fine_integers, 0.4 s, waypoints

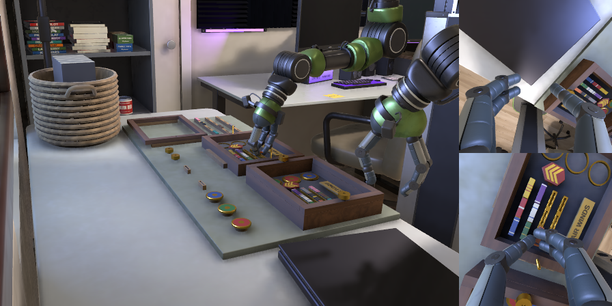R 393 -353 807, -10 -28 -96, -99 -6 12, 0, tips 0 -9 145, 12 6 145, -12 11 147. L 564 66 889, -1 0 -100, 8 -100 0, 47, tips 0 32 145, 12 -32 147, -12 -32 147. Base. Camera 1313 333 1196, -72 -61 -33, -66 75 2
39319,-35306,80667,20965,-19507,1728,0,0,-855,14528,1151,551,14535,-1152,1123,14694,56371,6611,88890,-31386,-1327,82,4670,0,3228,14513,1151,-3153,14657,-1152,-3152,14657,0,0,0

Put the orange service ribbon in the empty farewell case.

39282,-35324,80071,20849,-19385,1784,0,0,-579,14461,1152,539,14538,-1152,508,14481,56384,6598,88896,-31380,-1327,80,4697,0,3256,14517,1151,-3158,14727,-1152,-3158,14727,-3,-6,0
